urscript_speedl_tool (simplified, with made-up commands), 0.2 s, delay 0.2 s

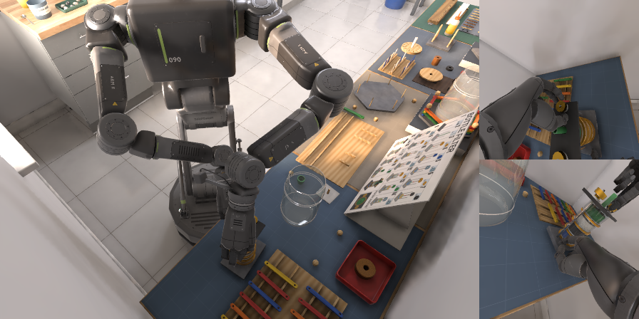R -24 883 428, 5 98 -19, 23 -20 -95, 0, tips 32 78 95, 29 110 121, 6 40 64, -10 37 59, -22 37 54. L -30 723 277, 0 100 0, 16 0 99, 30, tips 14 -25 124, 24 -69 125, 6 -70 125, -10 -40 62, -21 -39 57. Base. Camera 893, -1 79 61, 100 2 0

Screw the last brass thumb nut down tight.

right: speedl(in_tool([-0.002, 0.000, 0.000, 0.00, 0.00, 0.00]), a=5)
right: rq_move(255)
right: set_thumb([0.000, 0.000, 0.000])
right: set_index([0.000, 0.000, 0.000])
right: set_middle([0.000, 0.000, 0.000])
right: set_ring([0.000, 0.000, 0.000])
right: set_little([0.000, 0.000, 0.000])
left: speedl(in_tool([0.000, -0.003, 0.000, 0.01, -0.01, -1.98]), a=5)
left: rq_move(176)
left: set_thumb([0.000, 0.000, 0.000])
left: set_index([0.000, 0.000, 0.000])
left: set_middle([0.000, 0.000, 0.000])
left: set_ring([0.000, 0.000, 0.005])
left: set_little([0.000, 0.000, 0.000])
set_base([0.000, 0.000, 0.00])
